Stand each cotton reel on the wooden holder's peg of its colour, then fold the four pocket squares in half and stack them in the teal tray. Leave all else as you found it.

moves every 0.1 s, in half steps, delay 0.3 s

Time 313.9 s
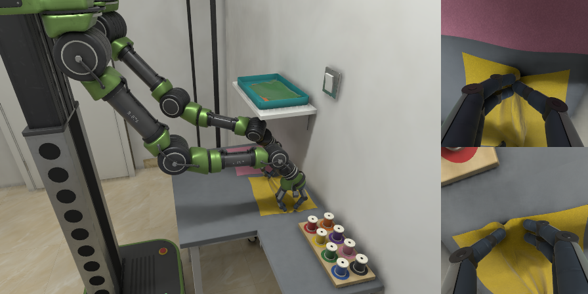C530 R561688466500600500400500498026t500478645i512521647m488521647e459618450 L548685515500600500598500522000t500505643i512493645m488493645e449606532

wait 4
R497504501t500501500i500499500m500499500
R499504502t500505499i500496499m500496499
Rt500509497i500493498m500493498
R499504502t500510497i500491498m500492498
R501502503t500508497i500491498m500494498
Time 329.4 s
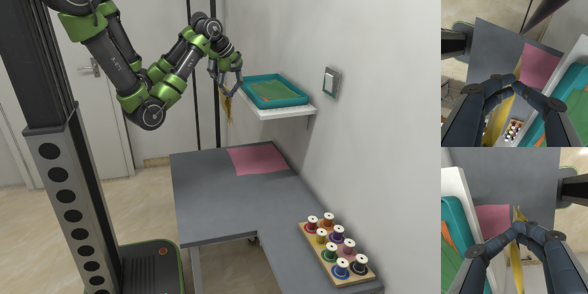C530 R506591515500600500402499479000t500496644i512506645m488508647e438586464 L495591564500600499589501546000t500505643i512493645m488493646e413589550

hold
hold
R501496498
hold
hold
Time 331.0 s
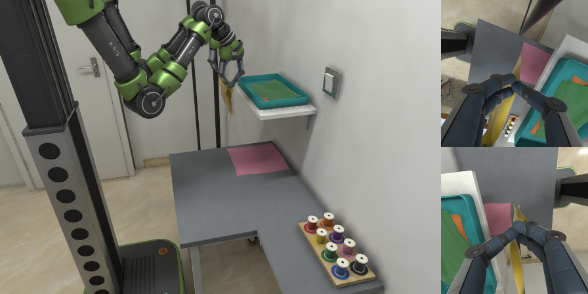C530 R507583515500600500402500479000t500496644i512506645m488508647e439577465 L496582564500600499589501546000t500505643i512493645m488493646e414581550

R544454508 L544456508503502499500
R544462508501500498500 L546462509
R544474508500500496500 L546474509502502496500
R544486508500500494500 L544486508
R542498509500500494500 L543498507500500494500
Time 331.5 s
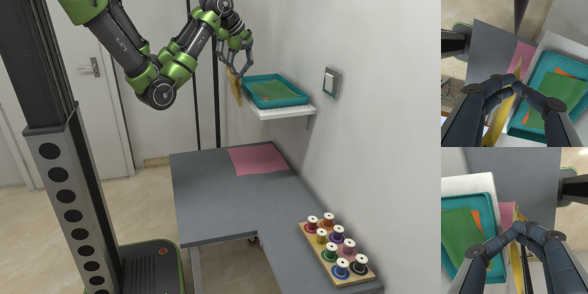C530 R516574517500600500402500479000t500496644i512506645m488508647e447573470 L506574566500600500589500545000t500505643i512493645m488493646e425577552

R542504509503500493500 L540504508501500492500
R540510508503500493500 L540510508501500492500
R541512506504500491500 L540512508502502490500
R539514506502500490500 L540514508502502490500
R539514506502500490500 L538514507502502490500
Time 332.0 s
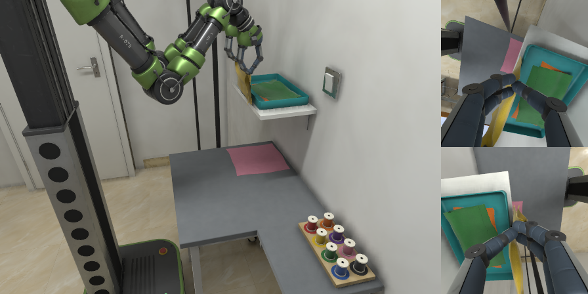C530 R525572519503600500402503479000t500496644i512506645m488508647e452569472 L515572568503600501590497544000t500505643i512493645m488493646e432573553

R538516507502500490500 L538516507502502490500
R538516507502500490500 L538516507502502490500
R538518507502500490500 L538518507502502490500
R536520507502500490500 L536520507502502490500
R534522506502500490500 L534522506502502490500
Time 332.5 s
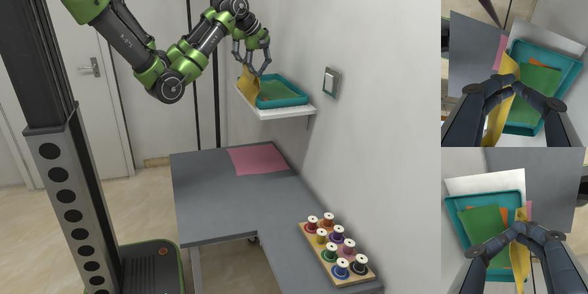C530 R533575521509600502403509479000t500496644i512506645m488508647e453569472 L522575570508600502590492543000t500505643i512493645m488493646e433573553

R533524505502500490500 L533524505504502491500
R533526505502500490500 L533526505504502491500
R533528505502500490500 L533526505504500491500
R533526505502500490500 L533526505502500490500
R533526505502500490500 L532526507502500490500
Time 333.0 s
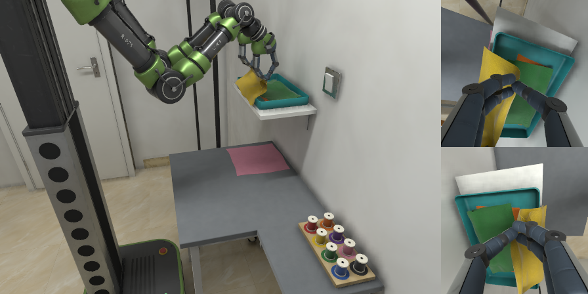C530 R541580523515599503403516479000t500496644i512506645m488508647e454568472 L531580572515599503590485542000t500505643i512493645m488493646e433573554

R532526507502500490500 L532526507502502490500
R530526506504500491500 L530526506502502490500
R528526505504500491500 L528526505502502490500
R526526505502500490500 L526526505502502490500
R526526505501500492500 L526526505504502491500
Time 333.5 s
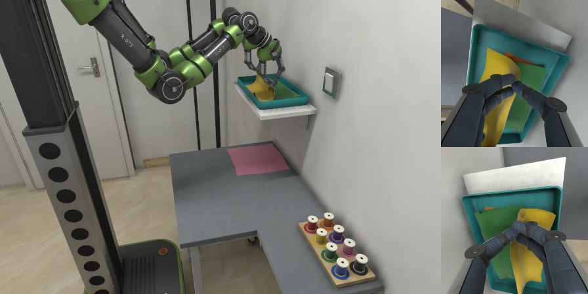C530 R548585524521598504405522480000t500496644i512506645m488508647e455568471 L538585573521598505589479541000t500505643i512493645m488493646e433573554

R524526504501500492500 L524526504504502491500
R526526505501498492500 L526526505503502493500
R524526504501498492500 L526526505501502492500
R524524504502500490500 L526524505501502492500
R524522504504500491500 L524522504502500490500
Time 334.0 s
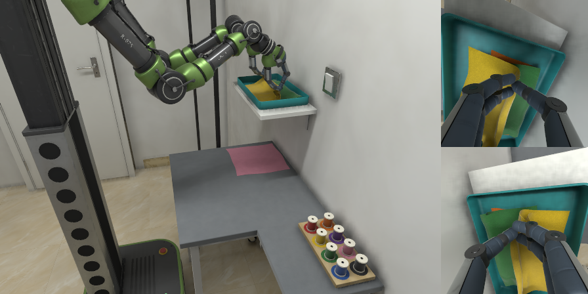C530 R554590525527596505406527480000t500496644i512506645m488508647e455568471 L543591575527596506588473539000t500505643i512493645m488493646e433573554

R523520503504500491500 L523520503502500490500
R523518503504500491500 L520518504502500490500
R523514503501500492500 L520514504502500490500
R523512503501500492500 L522510505
R522508505 L523508503502500494500
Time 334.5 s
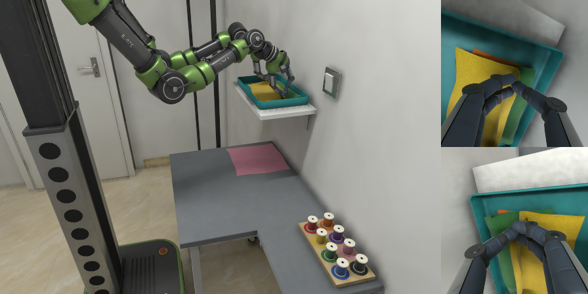C530 R559595526532594507408533480000t500496644i512506645m488508647e455568471 L549595576532595507587468538000t500505643i512493645m488493646e433573554

R522506505 L523504503502500496500
R520502504502500496500 L521504502
R519500501 L518500503502500496500
R514500502 L514500502
R511498500 L510498502
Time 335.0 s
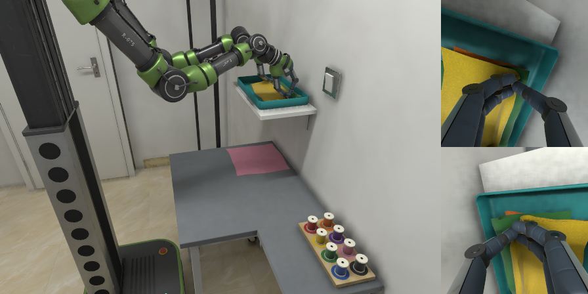C530 R564598528536593507409536480000t500496644i512506645m488508647e457567471 L554598577536593508585464538000t500505643i512493645m488493646e434572554

hold
hold
hold
R498498499
hold
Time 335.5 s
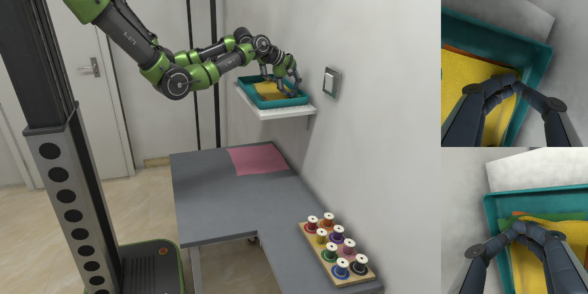C530 R567598528537593508409538480000t500496644i512506645m488508647e459566472 L556598577537593509585463538000t500505643i512493645m488493646e436571555

hold
Ri500497499 Lt500494497
Rt500506497i500499500m500492497 Lt500497498i500504499m500505498
R498496499t500497499i500504501m500499498 L498496499t500503500i500498500m500499500
Rt500490501i500508502m500505500 Lt500509502i500493501m500494501
Rt500488501i500509501m500507499 Lt500510502i500492501m500492501
Rt500489501i500507501m500508500
Rt500495500m500504500
hold
Rt500498500i500503500m500503500 Lt500502500i500498500m500498500
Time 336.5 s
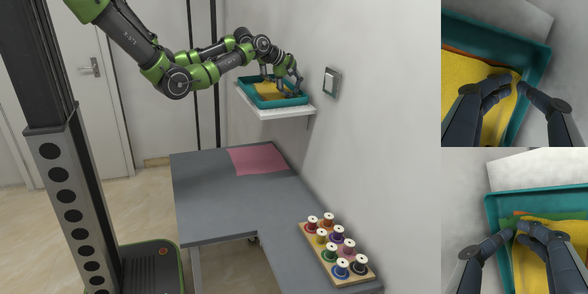C530 R567598528537593508409538480009t500487645i512513646m488512646e459565472 L557598578537593509585463538009t500513645i512487646m488487646e437571555

R499496497t500497500i500503500 L499496497t500503500i500497500m500497500
R499494497 L499494497t500502500i500498500m500498500
R499490497t500498500i500503500m500503500 L501488498t500503500i500497500m500497500
R499486497 L498486499
R498480499 L498480499
R496476498 L496478498
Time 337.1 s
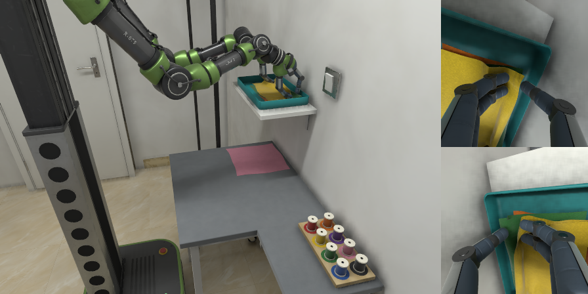C530 R567597528537593508409538480018t500481645i512517646m488517646e459565472 L557597578537593509585463538018t500518645i512483646m488483647e437571555

R496480498 L496480498
R496486498
hold
hold
hold
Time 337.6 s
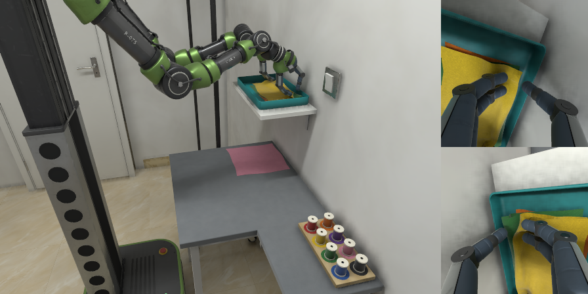C530 R567595528537593508409538480022t500480645i512519646m488519646e460565473 L557595578537593509585463538022t500520645i512481646m488481647e437570555

R494492498499500502500t500498500i500501500m500501500 L494490498499500502500t500501500i500499500m500499500
R491484496498500504500 L491484496498500504500
R486474496499500508500 L486472496497498507500
R483466495498500510500 L483466495495498511500
R478462495497500512500 L481460494496498514500
R474460494496500514500t500495500i500505500m500505500 L477458493496498514500t500504500i500495500m500496500
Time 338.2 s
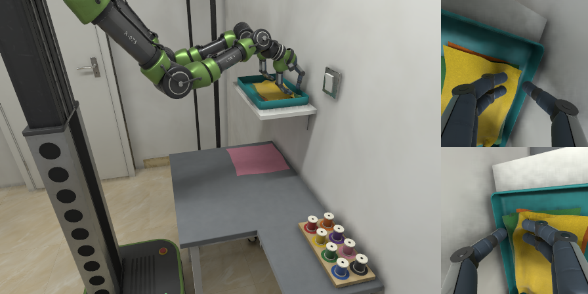C530 R567593528536593508409537480023t500479645i512520646m488520646e460565473 L556593577536593508585463538023t500521645i512481646m488480647e438570555

R466460492496500516500t500494500i500507500m500507500 L467460491497498516500t500507500i500493500m500493500
R456460490497500518500i500506500 L454460490497498518500t500506500m500494500
R446462488497500518500 L445462488497498518500
R439464485496500520500 L436466486494498519500
R435468484496500520500 L435468485494498519500
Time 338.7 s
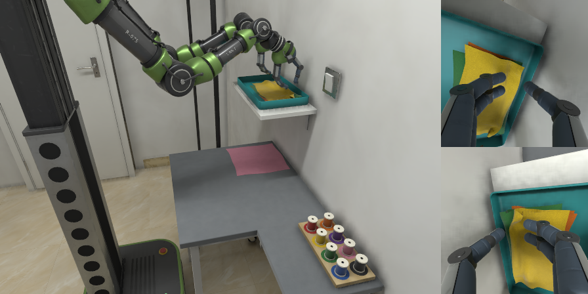C530 R564587527530595506407530480028t500476645i512522646m488522646e461563474 L553587577529595507587470540027t500523645i512479646m488479647e440568555

R433470483496500520500 L435470485496498520500
R437474484496500520500 L439472485496498520500
R445476488495500517500 L445476486497498518500
R456482490496500514500 L457480488496500514500
R468486493498500510500 L469486491498500510500
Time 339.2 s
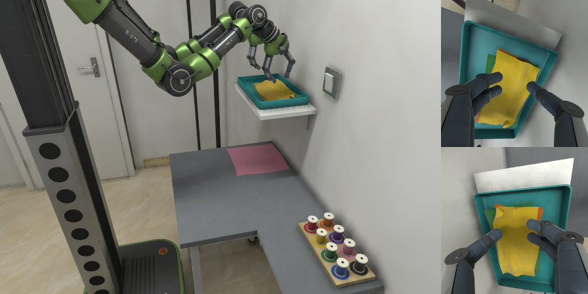C530 R552580525516599504404517479037t500473645i512527646m488527646e461564474 L541580574516599504589483542037t500527645i512474646m488474647e440568555

L480492496
hold
hold
hold
hold
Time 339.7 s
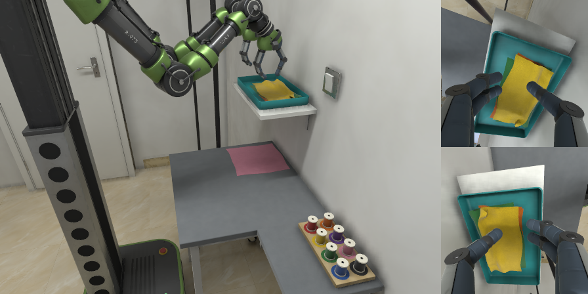C530 R543576523508600502403508479037t500473645i512527646m488527646e460564474 L533577572507600502590492542037t500528645i512474646m488474647e440569555

R489498495 L491498496
R481500494 L481500494
R461502490499500502500 L461502490499500502500
R443502487498500504500 L443504487498498504500
R425504483498500506500 L425504483498498506500
R411506480498500506500 L413504481500498506500
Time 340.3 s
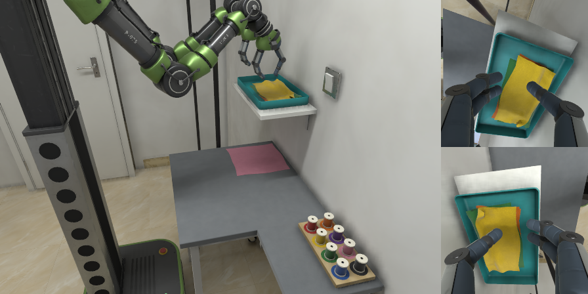C530 R542577523507600501403507479037t500473645i512527646m488527646e459564474 L531577572507600502590493543037t500528645i512474646m488474647e439569554

R405508478500500506500 L405506478500498506500
R403510477500500506500 L402510476499498508500
R405518478499500508500 L403520477
R412532478 L411532480500500506500
R423552481 L423552483498500506500
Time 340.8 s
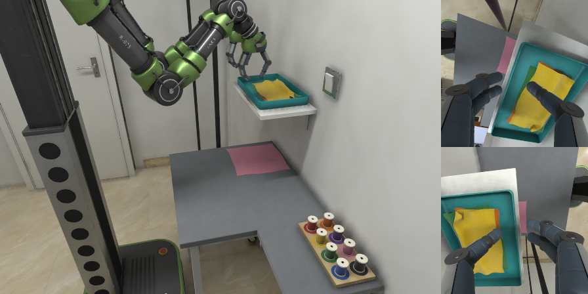C530 R527578520504600501402504479037t500473645i512527646m488527646e452570471 L516578569504600501590496544037t500528645i512474646m488474647e431574553

R437570484 L438568487498500504500
R451582488 L450582490
R458588491 L458586491
R464584492 L463584491
R469576491 L468576493
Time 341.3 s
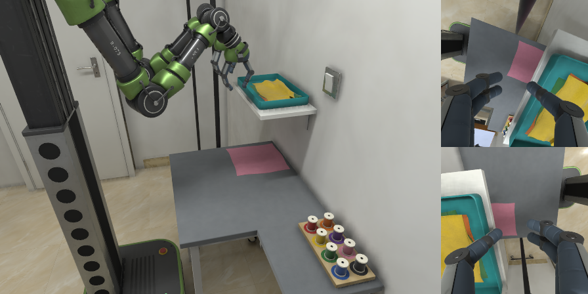C530 R512586516501600500402501479037t500473645i512527646m488527646e440577465 L501586565500600500590500544037t500528645i512474646m488474647e416580551

R475558492 L474558494
R481540494 L483542495
R488522497
L494512498
hold
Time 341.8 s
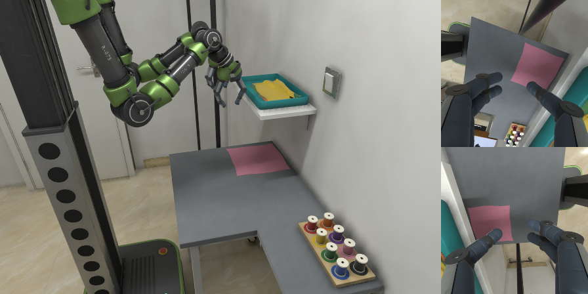C530 R505601515501600500402501479037t500473645i512527646m488527646e431581457 L495601564500600500590500544037t500528645i512474646m488474647e402583549

hold
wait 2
R498502499 L498500499
R498510499e504510502 L498508499e502510501
R498522499e504522502 L498522499e502522501
R499536497e504538502 L498536499e502538501
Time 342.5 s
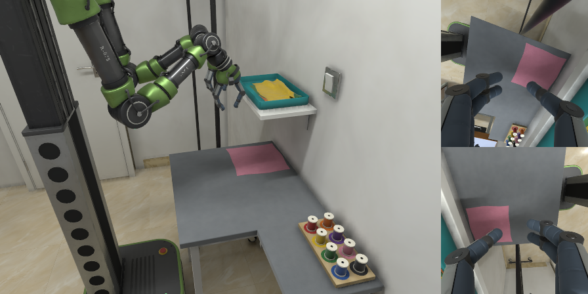C530 R505603515501600500402501479037t500473645i512527646m488527646e429581456 L494604564500600500590500544037t500528645i512474646m488474647e400584549

R499550497e502548501 L498550499e500550500
R499564497e500556500 L498564499e498556499
R498568499e500558500 L498566499e498558499
R498564499e500558500 L496562498e498558499
R498558499500500500500e502556501 L496558498e500558500
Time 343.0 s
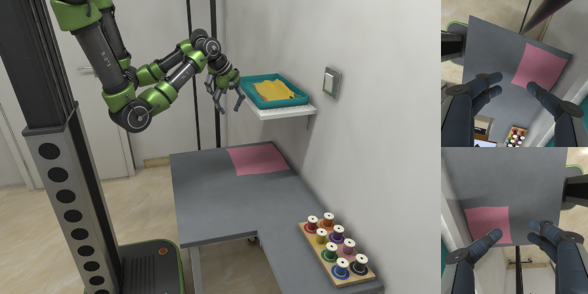C530 R505608514501600500402501479037t500473645i512527646m488527646e429586456 L494608564500600500590500544037t500528645i512474646m488474647e399588549

R496556498e502556501 L496556498e500558500
R496556498e502558501 L498558499e502558501
R498558499e502558501 L498558499e502558501
R498556499e502558501 L498556499e504558500
R498556499e502558501 L499554497e503558499
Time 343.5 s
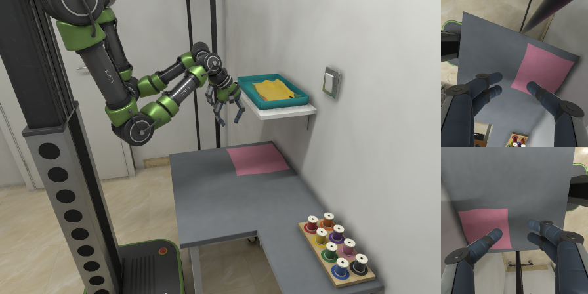C530 R505621514500600500402500479037t500473645i512527646m488527646e429597456 L494621564500600500590500544037t500528645i512474646m488474647e399599549

R498554499e502558501 L499554497e503558499
R498558499e502558501 L499558497e502558501
R498556499e502558501 L498556499e502558501
R498556499e502558501 L498556499e502558501
R499556497e502558501 L498556499e502558501
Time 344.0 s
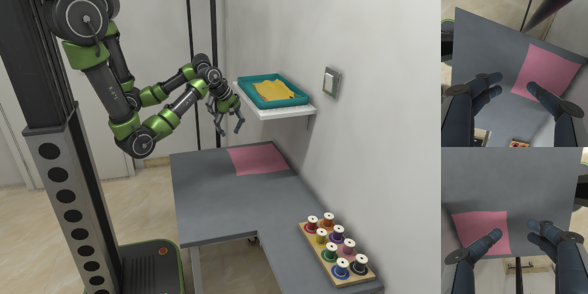C530 R505631514500600500402500479037t500473645i512527646m488527646e429609456 L494631564500600500590500544037t500528645i512474646m488474647e399611549

R499556497e502558501 L498556499e502558501
R499554497e502558501 L498554499e502558501
R498546499e505556504 L498546499e506558500
R498532499e505546504 L498532499e506546500
hold
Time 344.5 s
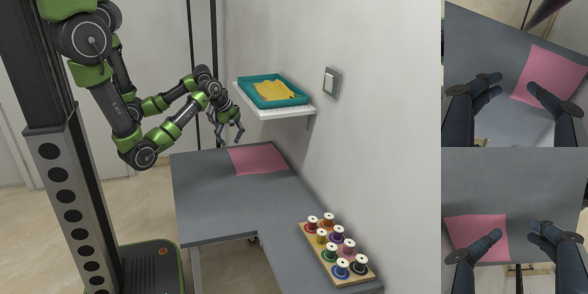C530 R505644514500600500402500479037t500473645i512527646m488527646e429620456 L494644564500600500590500544037t500528645i512474646m488474647e399622549

hold
hold
hold
R500506500 L501506498t500499500m500501500
R504514500t500503500i500497500m500498500 L504514500t500496499i500503499m500504499
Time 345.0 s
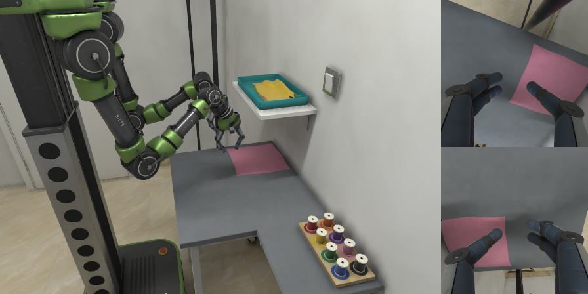C530 R505650514501600500402500479037t500473645i512527646m488527646e429628456 L494650564500600500590500544037t500528645i512474646m488474647e400630549

R510526502t500501500i500498500 L511526500t500499500i500500501m500501500
R516538503t500503500i500497500m500498500 L516538503t500497499i500503499m500503499
R522550505t500499500i500500501 L522550505t500501500i500500501m500499500
R526560505i500501500 L526558505500502500500
R528566505t500499500i500501500 L530564506t500501501
R530568506 L530566506
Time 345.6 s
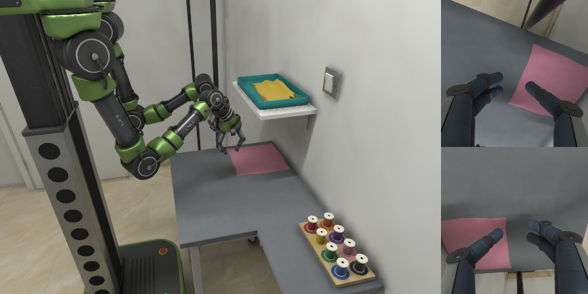C530 R506653515500600500402500479034t500474645i512525646m488525646e429628456 L495653564500600500590500544033t500525645i512475647m488476646e400630549

R534564508 L534564508
R538560507502502501500 L537560509
R542554509 L541554511501502498500
R545546512 L545548512
R547540513 L547540513
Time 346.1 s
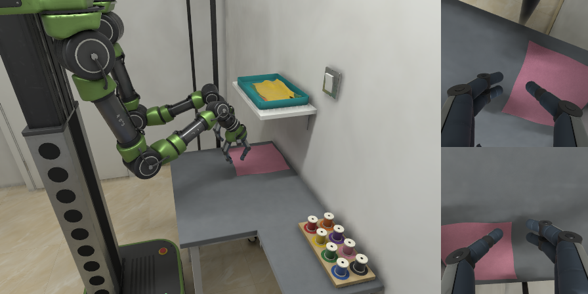C530 R512666516500600500402500479034t500474645i512525647m488525646e431628457 L501665566500600500590500543034t500526646i512475647m488475646e402630550

R550534515 L548534514500502500500
R550532515 L550532515
R552532515 L552530515
R551530517 L551530517501502498500
R550528521 L550526521
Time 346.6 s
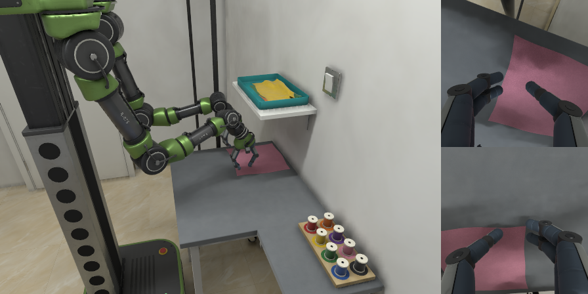C530 R521675519499600500402499479034t500474645i512525647m488525646e437625460 L510675568500600500591500542034t500526646i512475647m488475646e409629551

R546522524 L546522524501502498500
R541518526 L542518529
R536514528 L539514532500502500500
R534510532 L535510534
R533508535 L535510536
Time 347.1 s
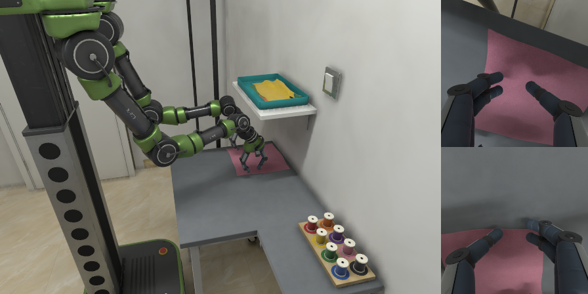C530 R531681523499600500402499480034t500474645i512525647m488525646e445621466 L521681572500600500591500541034t500526646i512475647m488475646e419626553

R531508535 L533508535
R530508532 L532508533501502498500
R525506528 L527506529
R519504521 L521504522
R512502514 L515502515
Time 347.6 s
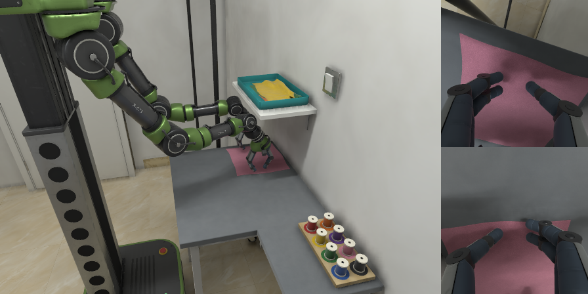C530 R538684529500600500402500479034t500474645i512525647m488525646e453615473 L528684579499600500591500540034t500526646i512475647m488475646e427622555

R506500507
hold
L500498500500500500500
hold
hold
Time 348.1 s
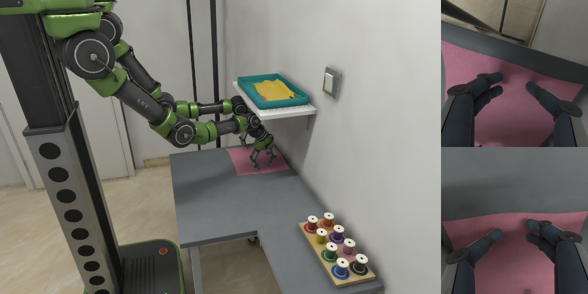C530 R542685533500600500402500479034t500474645i512525647m488525646e459610477 L533685583500600500592500540034t500526646i512475647m488475646e432620558

hold
R500504500 L497504501500502500500
R499510502 L497510501500504500500
R499514502 L497514503
R498516504 L498516504
R499514502 L497514501
R497512501 L498512499
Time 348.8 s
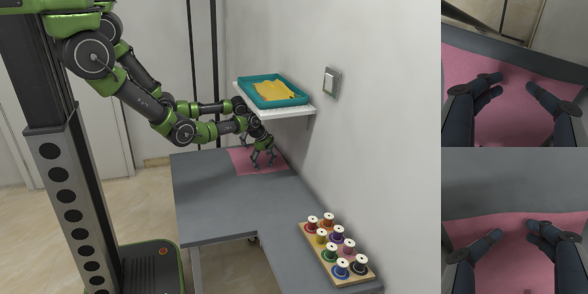C530 R543686534500600500402500479034t500474645i512525647m488525646e459610478 L533686584500600500592500539034t500526646i512475647m488475646e432619558

hold
hold
hold
R499502497t500502500i500498500m500498500 Lt500498500i500503500m500502501
Rt500504500 Lt500496499i500504499m500502500
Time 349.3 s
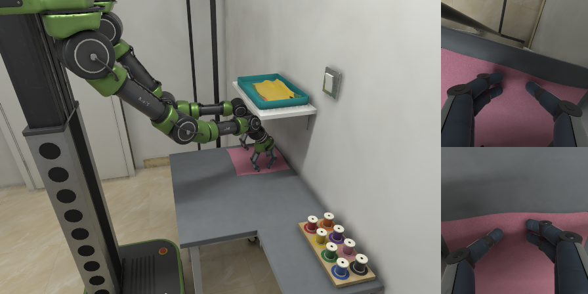C530 R543688534500600500402500479034t500474645i512525646m488525646e460608479 L533688584500600500592500538034t500526646i512474647m488475646e433619558

Rt500508498i500494499m500495499 Lt500492498i500507498m500505499
Rt500511497i500491498m500493498 Lt500491497i500509498m500506498
Rt500510497i500490498m500493498 Lt500492497i500508498m500506498
Ri500491498m500494499 L498500499t500494498i500507499m500505499
Rt500502500i500495499m500497500 Lt500495499i500505499m500504499
Rt500495503i500503502m500504502 Lt500496499i500505499m500504499
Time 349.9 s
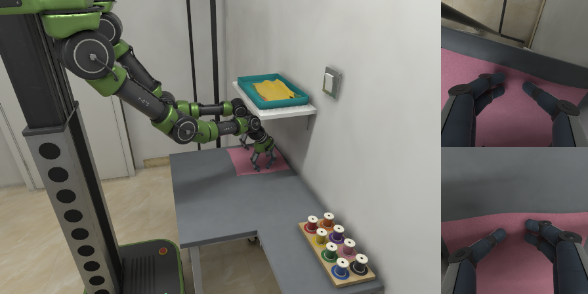C530 R543689534500600500402500480025t500480644i512523646m488520645e460608479 L533689584500600500592500538023t500519644i512479646m488479646e433619558

Rt500499502i500501501m500502501 Lt500506503i500497502m500497502
R498500499t500495502i500503502m500503502 Lt500503502i500499501m500499501
Rt500501500i500499500m500498500 Lt500505503i500497502m500497502
Rt500505498i500496499m500494499 Lt500498500i500501500m500501500
Rt500508497i500494498m500493498 L498502499t500494498i500504499m500504499
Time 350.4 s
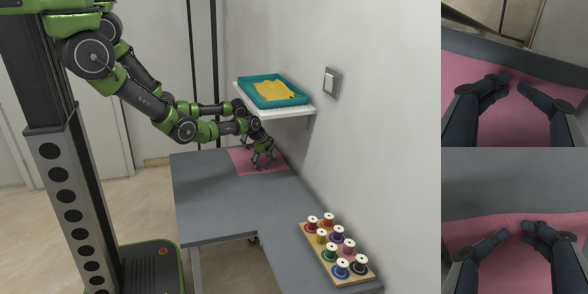C530 R543689534500600500402500480017t500484644i512518645m488518645e461608479 L533689584500600500592500538011t500513642i512486645m488484644e433619558

Rm500493498 Lt500492497i500506498m500507498
R499502497i500495499m500494499 Li500506498
Rt500503500 Lt500496499
Rt500493503i500505502m500504502 Li500504500m500502500
Rt500497502i500502501m500501501 Lt500508504i500495503m500496503
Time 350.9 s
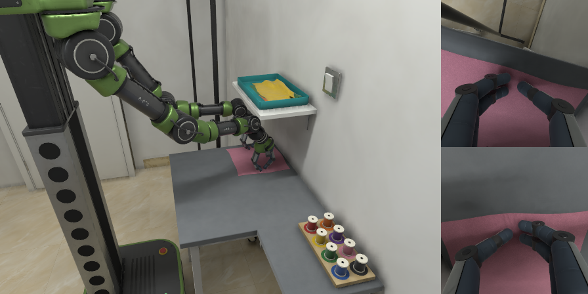C530 R543689534500600500402500479008t500489642i512514644m488514645e461608479 L532689584500600500592500538011t500513643i512486645m488484645e433619558

Rt500494503i500502502m500503502 Lt500508504m500495503
Rt500499501i500502501m500502501 Lt500506503i500496502m500497502
Rt500503500i500499501m500499500
Rt500507498i500496499m500495499 Lt500503501
Rt500506498m500496499 Li500497501m500498501
